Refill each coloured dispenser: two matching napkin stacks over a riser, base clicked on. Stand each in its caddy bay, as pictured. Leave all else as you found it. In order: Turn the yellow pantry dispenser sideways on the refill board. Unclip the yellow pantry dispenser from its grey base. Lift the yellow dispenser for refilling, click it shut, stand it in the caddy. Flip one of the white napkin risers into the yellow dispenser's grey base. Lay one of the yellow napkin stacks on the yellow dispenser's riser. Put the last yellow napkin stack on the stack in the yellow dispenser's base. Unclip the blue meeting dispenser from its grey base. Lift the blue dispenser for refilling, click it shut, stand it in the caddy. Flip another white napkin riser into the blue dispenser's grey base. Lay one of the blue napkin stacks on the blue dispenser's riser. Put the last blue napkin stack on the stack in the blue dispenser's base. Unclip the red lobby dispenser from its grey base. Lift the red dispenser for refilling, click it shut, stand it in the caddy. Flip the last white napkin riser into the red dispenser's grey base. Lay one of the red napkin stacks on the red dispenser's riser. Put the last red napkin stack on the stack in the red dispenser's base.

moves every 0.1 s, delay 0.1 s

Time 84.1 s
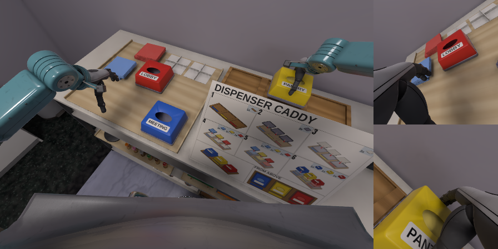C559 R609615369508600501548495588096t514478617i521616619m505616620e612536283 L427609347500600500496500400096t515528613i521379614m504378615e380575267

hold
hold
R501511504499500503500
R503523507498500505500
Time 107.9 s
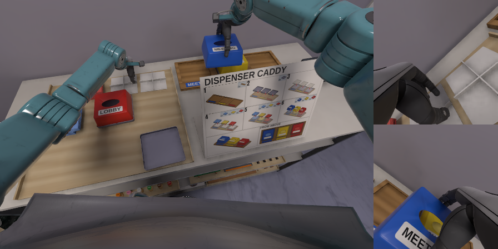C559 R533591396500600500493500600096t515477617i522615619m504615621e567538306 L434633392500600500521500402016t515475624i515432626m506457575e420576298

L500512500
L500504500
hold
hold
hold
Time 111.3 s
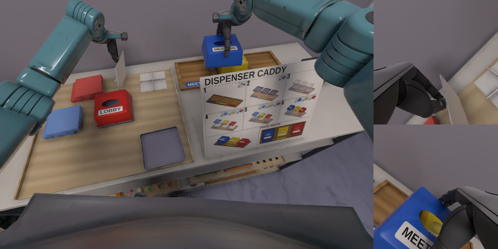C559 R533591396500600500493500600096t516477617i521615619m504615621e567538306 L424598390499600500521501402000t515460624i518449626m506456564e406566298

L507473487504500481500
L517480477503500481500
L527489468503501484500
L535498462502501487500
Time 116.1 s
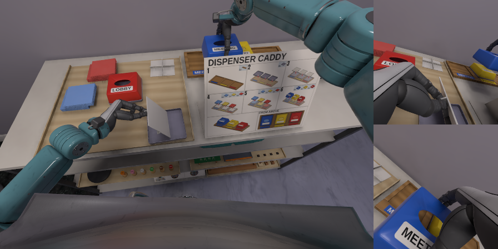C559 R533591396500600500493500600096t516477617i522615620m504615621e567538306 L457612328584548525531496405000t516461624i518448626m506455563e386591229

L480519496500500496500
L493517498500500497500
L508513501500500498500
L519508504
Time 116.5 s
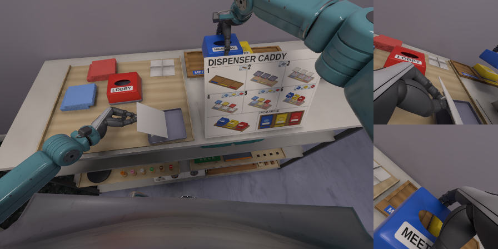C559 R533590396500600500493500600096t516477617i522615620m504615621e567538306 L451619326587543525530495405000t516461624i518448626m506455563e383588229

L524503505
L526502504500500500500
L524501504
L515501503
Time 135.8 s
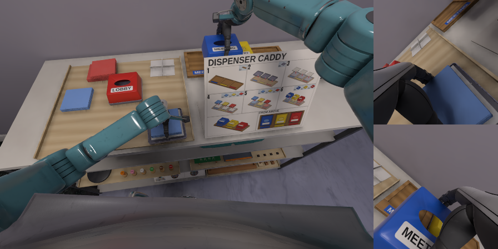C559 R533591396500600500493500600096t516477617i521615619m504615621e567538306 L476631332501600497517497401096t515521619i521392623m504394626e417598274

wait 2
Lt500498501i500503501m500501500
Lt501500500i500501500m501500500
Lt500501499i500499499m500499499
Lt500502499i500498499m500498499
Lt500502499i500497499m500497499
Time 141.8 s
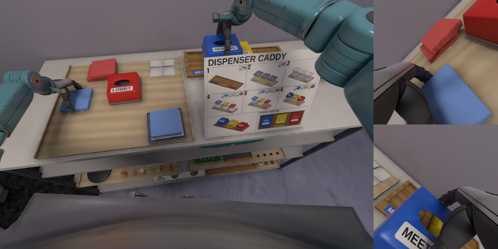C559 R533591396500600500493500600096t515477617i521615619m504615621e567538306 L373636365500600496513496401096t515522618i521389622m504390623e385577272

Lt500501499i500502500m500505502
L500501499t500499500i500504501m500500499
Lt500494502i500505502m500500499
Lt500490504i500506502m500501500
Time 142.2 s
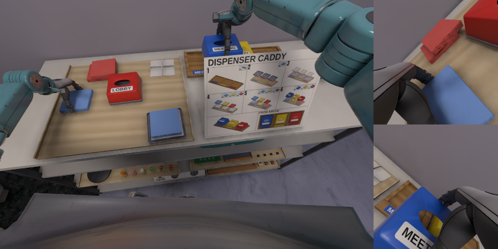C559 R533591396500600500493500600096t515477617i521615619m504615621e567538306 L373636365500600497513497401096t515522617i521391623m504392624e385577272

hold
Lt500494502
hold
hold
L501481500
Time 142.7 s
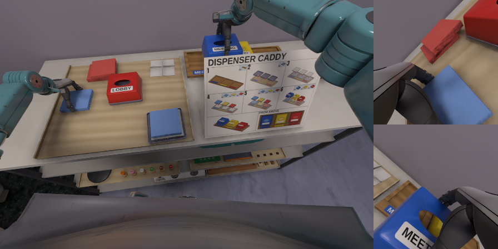C559 R533591396500600500493500600096t515477617i521615619m504615621e567538306 L372636365500600497513497401096t515519619i521392623m504394624e385577272

L503460499
L511451497t499494502i500505502m500504502e484482492
L521456493t500495501i500501500m500503501
L534468489t500495502i500501500m500503501
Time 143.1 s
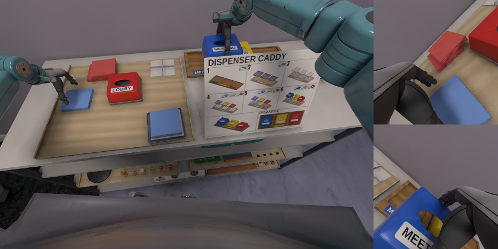C559 R533591396500600500493500600096t515477617i521615619m504615621e567538306 L377618363500600497513497401096t515513621i521400626m504396626e379571269

L545482485t500501501i500500499m500504499
L551492484500499499500t500502501i500503499
L546498485t500501501m500504500
L527500492t500497502i500504500m500506501
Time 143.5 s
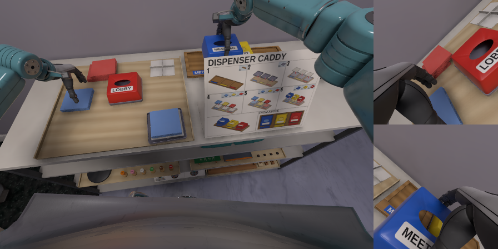C559 R533591396500600500493500600096t515477617i521615619m504615621e567538306 L397613357500600497514497401096t515514622i521404625m504400625e378573265

Lt500495502i500505500m500506500
L500500500i501505500
Lt500497501i501505500m500505500
Lt500495501i500505500m500505500
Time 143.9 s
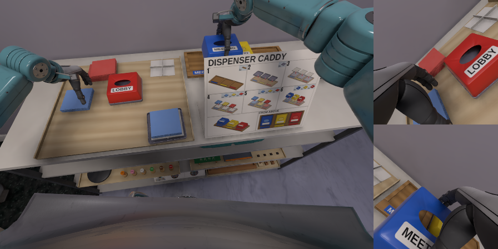C559 R533591396500600500493500600096t515477617i521615619m504615621e567538306 L399613356501600497514497401086t515509624i521410625m504407625e378574265

Lt500494500i500505500m500505500
L500500500i500505500m500505500
Lt500496500i500505500m500505500
Lt500495500i500505500m500505500
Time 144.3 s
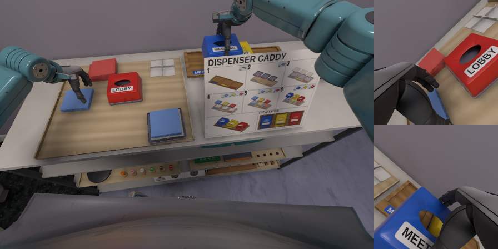C559 R533591396500600500493500600096t515477617i521615619m504615621e567538306 L399613356501600497514497401073t515503624i521416625m504414625e378574265

Lt500495500i500505500m500505500
Lt500495500i500505500m500505500
Lt500495500i500505500m500505500
Lt500495500i500505500m500505500
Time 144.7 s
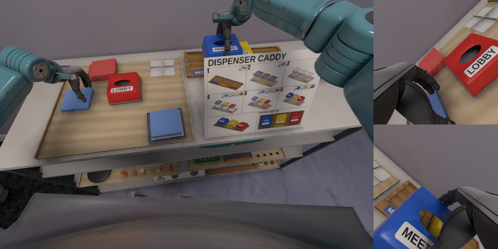C559 R533591396500600500493500600096t515477617i521615619m504615621e567538306 L399613356501600497514497401060t515496624i521422625m504420625e378574265

Lt500495500i500505500m500505500
Lt500495500i500505500m500505500
Lt500495500i500505500m500505500
Lt500495500i500505500m500505500
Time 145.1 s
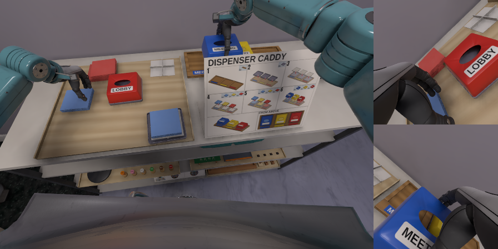C559 R533591396500600500493500600096t515477617i521615619m504615621e567538306 L399613356501600497514497401048t515490624i521429625m505426625e378574265

L493500502t500499500i500488500m500491500
L473500508500501500500t500506500i500481500m500483500
L455500514t500512500i500478500m500480500
L447503516500501500500t500516500i500482500m500482500
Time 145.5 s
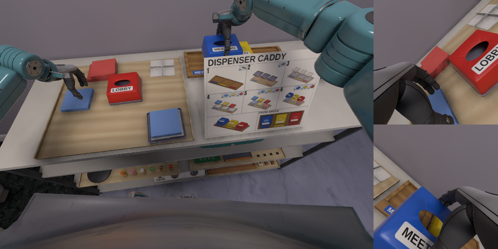C559 R533591396500600500493500600096t515477617i521615619m504615621e567538306 L389614359501600496513496401067t515494625i521412626m504412626e377572266

Rt500503501 L452510514500501500500t500517499i500483499m500483500
L466526510t500517496i500484496m500483497
L481535506t500517493i500484493m500483494
L493524502t502516491i500483490m500485492
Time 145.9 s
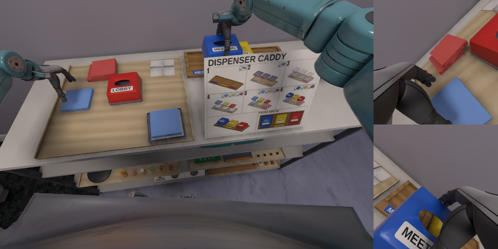C559 R533591396500600500493500600096t516477617i521615619m504615621e567538306 L373623364501600496512496401096t515517621i521392623m504390623e380572270

L498508500t499511493i500485491m500488492
Li500489492
Lt499503498i500493494
L501501500
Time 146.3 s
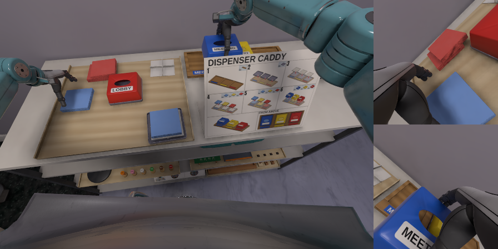C559 R533591396500600500493500600096t516477617i521615619m504615621e567538306 L373624364501600496512496401096t515527615i521379616m504379615e380573270

L501511500i500501499
L501524500
L500529499
L500525499
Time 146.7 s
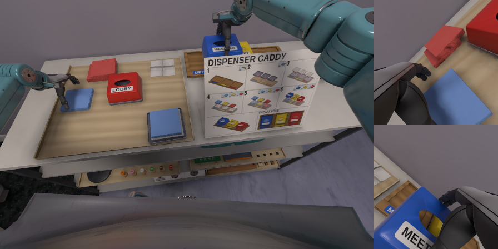C559 R533591396500600500493500600096t516477617i521615619m504615621e567538306 L373632364501600496512496401096t515528614i521379614m504378615e383576271

L500516500
L500507500
hold
hold
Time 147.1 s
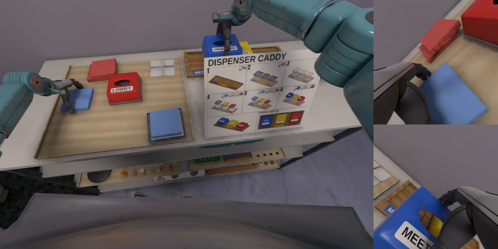C559 R533591396500600500493500600096t516477617i521615619m504615621e567538306 L373637364501600496512496401096t515528614i521379614m504378615e384577271

Rt498503501i500493503 Lt500499500m500501500
Lt500495503i500504503m500504503
Lt500495503
Lt500495503i500504503m500504503
Li500504503m500504503
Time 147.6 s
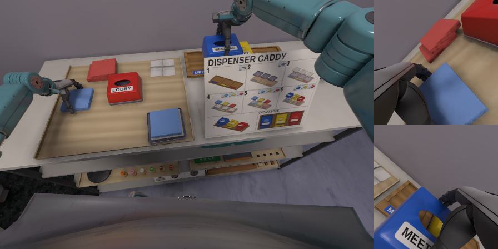C559 R533591396500600500493500600096t515477617i522615619m504615621e567538306 L373637364501600496512496401096t515524616i521382617m504381618e384577271

Lt500499501i500504503m500504503
Lt500499500i500505503m500504503
Lt500498501i500506503m500505503
Lt500497502i500505503m500505503
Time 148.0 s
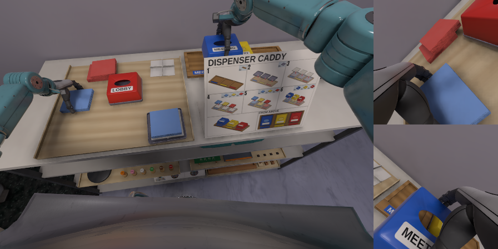C559 R533591396500600500493500600096t515477617i522615619m504615621e567538306 L373637364501600496512496401096t515521618i521387620m504386621e384577271

Lt500500501i500499500m500505503
Lt500502499i500499499m500505502
Lt500499500i500504502m500501500
Lt500493502i500507503
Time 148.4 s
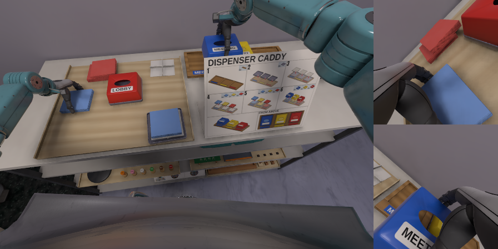C559 R533591396500600500493500600096t515477617i522615619m504615621e567538306 L373637364501600497512497401096t515522618i521388621m504391624e384577271

Lt500492503i500507503m500501500
Li500507503m500504501
Lt500493502
Li500508503
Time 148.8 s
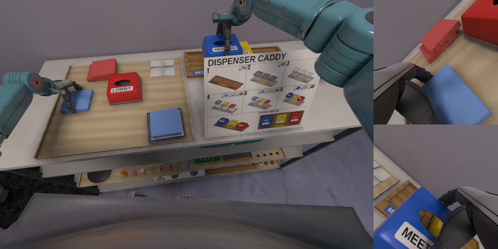C559 R533591396500600500493500600096t515477617i522615619m504615621e567538306 L373636364501600496512496401096t515518619i521389622m504391624e384577271

hold
hold
L500480500
L503459499
L510450497
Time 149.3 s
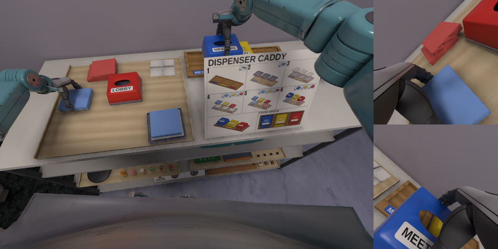C559 R533591396500600500493500600096t515477617i522615619m504615621e567538306 L374628364501600497512497401096t516517620i521391623m504392624e381574270

L521455493
L535468489
L545481486
L550492484500499500500
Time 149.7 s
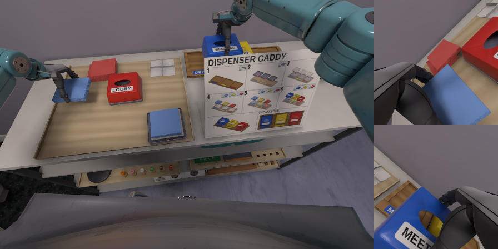C559 R533591396500600500493500600096t515477617i522615619m504615621e567538306 L387614360500600497512497401096t516517620i521391623m504392624e378572266

L553498484
L554500483
L553500483499499499500t499496501e508510503
L553501483
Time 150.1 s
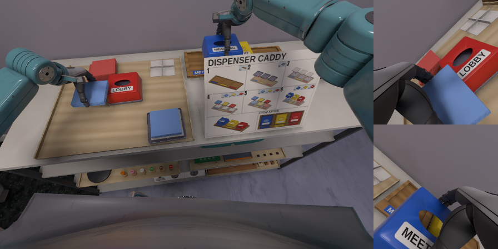C559 R533591396500600500493500600096t515477617i522615619m504615621e567538306 L409613352500600497514497401096t515517620i521391623m504392624e380576265

L552500484
Rt500503500 L553500484500500500500
L553500484
L553500483500499500500
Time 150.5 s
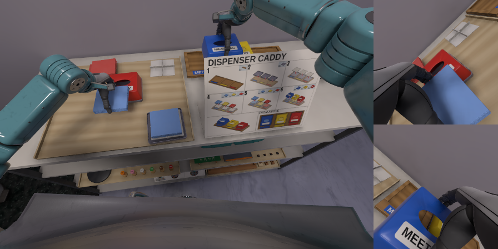C559 R533591396500600500493500600096t517478617i522615619m504615621e567538306 L432613345500600497515497401096t515517620i521391623m504392624e388583269

L553500483
L553500483
L553500484
L552500484499499500500
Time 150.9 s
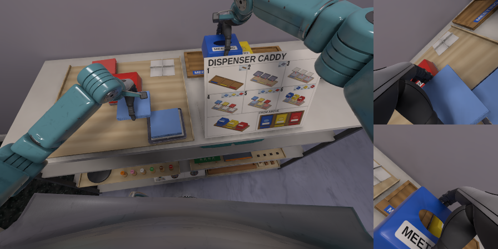C559 R533591396500600500493500600096t517478617i522616619m504615621e567538306 L454613338500600497516497401096t515517620i521391623m504392624e402591275

L552501484e538510514
Rt497502501 L547507485e534509509
L539512487e529509503
L523510492500500499500e517507500
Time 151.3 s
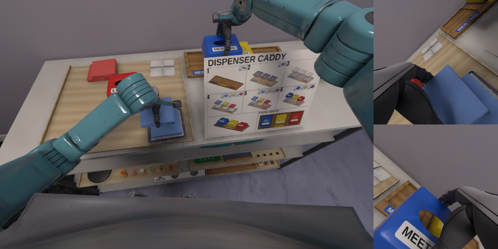C559 R533591396500600500493500600096t516478617i522615619m504615621e567538306 L474616332500600496517496401096t515517620i521391623m504392624e417595279

L509504498
hold
hold
hold
L499514500
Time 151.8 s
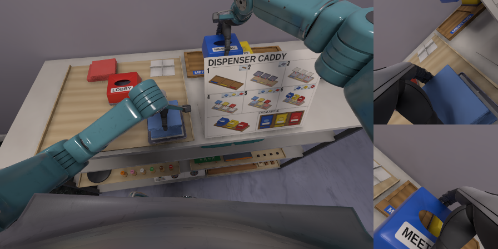C559 R533591396500600500493500600096t515478617i522615619m504615621e567538306 L476617331501600496517496401096t515517620i521391623m504392624e419596279

L499526500
L499526499501499500500
L500517500
L500508500
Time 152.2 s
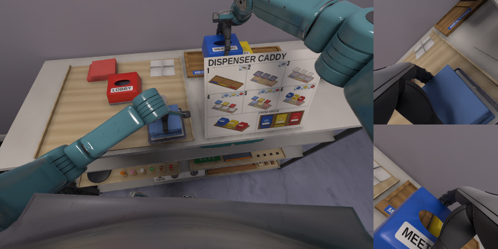C559 R533591396500600500493500600096t515478617i522615619m504615621e567538306 L476626331501600497517497402096t515517620i521391623m504392624e418598275

hold
hold
L500501500t499497501i499505502
Lt500499500i500502500m500501500
Lt500501500i500500499m500499500
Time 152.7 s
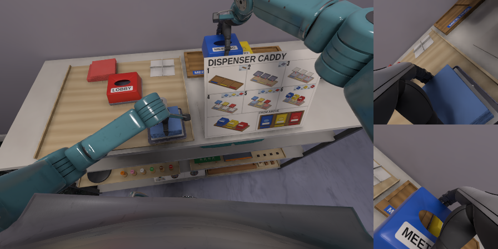C559 R533591396500600500493500600096t515478617i522615619m504615621e567538306 L476627331501600497517497402096t515517620i521390622m504392624e417598275

Lt500501499i500499499m500498499
Rt500502501i499492503 Lt500502499i500498499m500498499
Lt499502499i500497499m500497498
Lt500505497i500493495m500493495
Lt500509495i500490493m500489493
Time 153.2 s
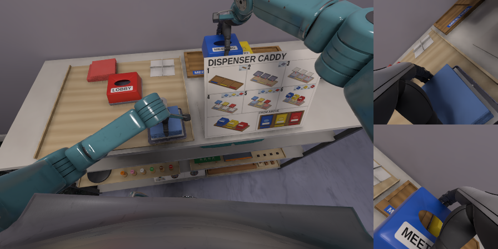C559 R533591396500600500493500600096t516477617i521615620m504615621e567538306 L476627331501600497517497402096t515521618i521387621m504388622e417598275

Lt499507496m500491494
Lt500503498
Li500499499
hold
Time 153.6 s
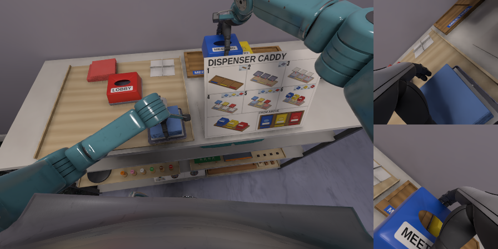C559 R533591396500600500493500600096t516477617i521614620m504615621e567538306 L476627331501600497517497402096t515528614i521378614m504378615e417598275

Lt500500499
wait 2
R477497498502498500500 L500480500
R455494495504497501500 L498462500500501500500
R444492494505496501500 L486461500500505500500e487487512
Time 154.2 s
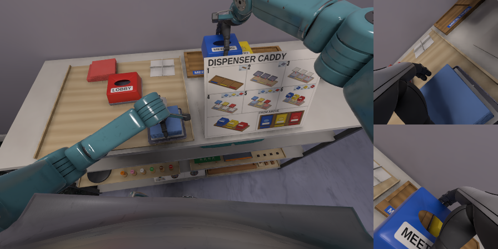C559 R527590396500600502491498600096t516477617i521614620m504615621e563538307 L476622331501600498517497402096t513527614i521378614m504378615e418597277

R445492494504496501500 L471471501500510500500
R445493494504496501500 L457484502500515500500
R445494492505497501500 L449495502500518500500
R447495488504497501500t498503501i499494502 L445500501500519500500
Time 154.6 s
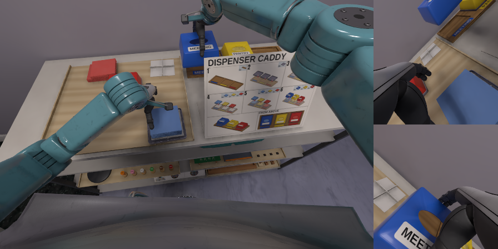C559 R504587393498600508486492599096t516477617i521614620m504615621e550537306 L463612332501600498500498400096t513527614i521378614m504378615e400590274

R449496482504496501500 L445500501501519500500
R455499472 L445500501501519500500
R463504463501498501500 L445500502501519500500
R474508456499498500500e512507501 L445500502501518500500
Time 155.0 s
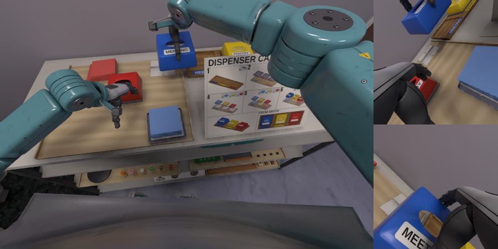C559 R485586386497599513482487598096t516477617i521614619m504615621e545537306 L442612332500600498476498403096t513527614i521378614m504378615e382580263

R485510451498499500500 L445500502500518499500
R494512449497500500500 L445499502500519499500
R501514448496501499500 L449499502501518500500
R505515447495501499500 L468499501501511500500
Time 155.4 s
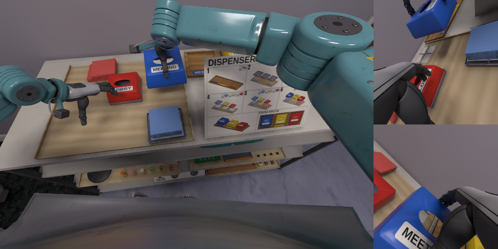C559 R477591363496599511481489598096t516477617i521614619m504615621e553541307 L415611333500600499447500415096t513527614i521378614m504378615e366556251

R507515447495501499500e517505500 L489500500
R508517449495501499500e513505500 L499500500
R507520452495501499500e508509499
R505530464e503516498
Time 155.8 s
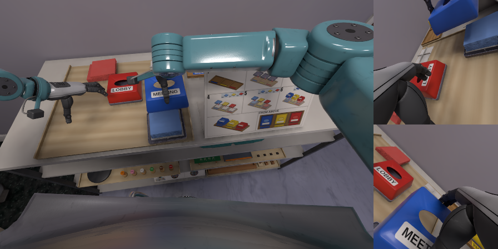C559 R479596343497600506482493598096t516477617i521614619m504615621e558542307 L410611334500600500442500419096t513527614i521378614m504378615e365555250

R503537478497500499500
R502527490
R500510497
hold
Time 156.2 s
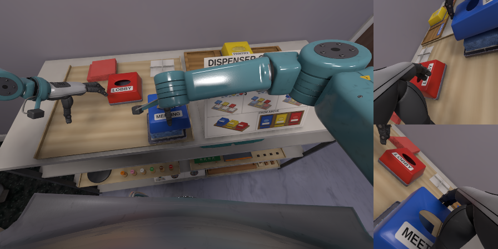C559 R481609332498600502483497598096t515477617i521614619m504615621e559550305 L410611334500600500442500419096t513527614i521378614m504378615e365555250

hold
hold
R491507497501500499500
R484516494503500498500
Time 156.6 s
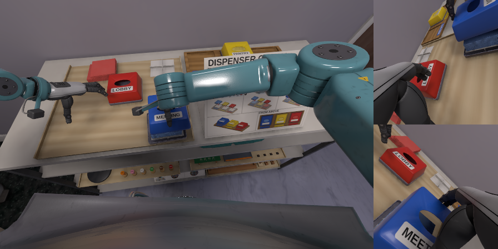C559 R479610332498600502483497598096t515477617i521614619m504615621e557550305 L410611334500600500442500419096t513527614i521378614m504378615e365555250

R487523494504500497500
R495526497504500497500
R499523499503499498500e495521494
R500518499e498520494
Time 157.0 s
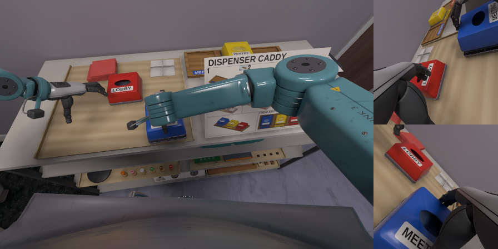C559 R476620331502600508482493598096t515477617i521614619m504615621e551558303 L410611334500600500442500419096t513527614i521378614m504378615e365555250

R499510498501500499500i501494502e499514495
R497504497e498509496
R497502498497500500500e498508497
R498503501495500500500e499507498
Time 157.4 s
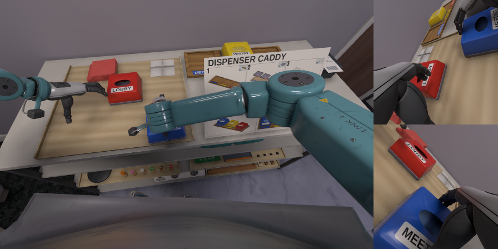C559 R475623330503600507482494598096t515477617i522614619m504615621e551563302 L410612334500600500442500419096t513527614i521378614m504378615e365555250

R499502502e499506498
R498501501498500500500e499507497
R499500500499500502500e503509496
R501501500499500504500e508510496
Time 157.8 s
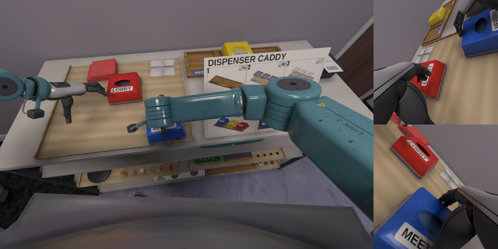C559 R475624330502600503482497598096t515477617i522614619m504615621e551566300 L410611334500600500442500419096t513527614i521378614m504378615e365555250

R503502500500500504500
R503502500500500504500
R502503500
R501503501
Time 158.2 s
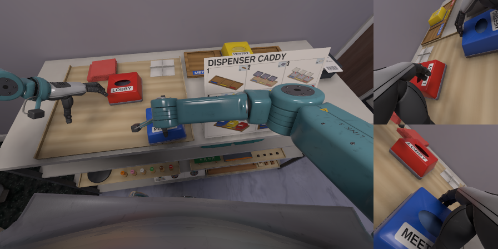C559 R475625330497600503482497598096t515477617i522614619m504615621e554568300 L410612334500600500442500419096t513527614i521378614m504378615e365555250

R500503500
R500501500t501503501i499494503
hold
hold
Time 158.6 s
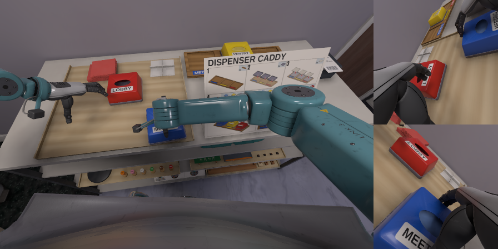C559 R476626331497600503482497598096t515477617i521615619m504615621e555568299 L410612334500600500442500419096t513527614i521378614m504378615e365555250

hold
R499505500t501508503i499490504m500493502
R499510500t501512504i499487504m500491502
R500513500t501513504
R500517500
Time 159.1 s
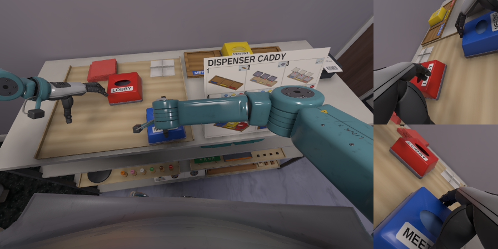C559 R475627331497600503482496598096t515477617i521614619m503615621e554569300 L410611334500600500442500419096t513527614i521378614m504378615e365555251

R501517500t501516505i500486505m501492501
hold
hold
R501507501
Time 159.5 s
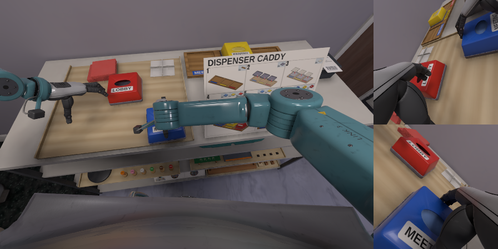C559 R475628331496600503482497598096t514477617i520616618m503616620e554570299 L410612334500600500442500419096t513527614i521378614m504378615e365555251

R501500501t501514505i500486506m501492503
R500494501
R500490501
R500491500t500513504i500487504m500493501
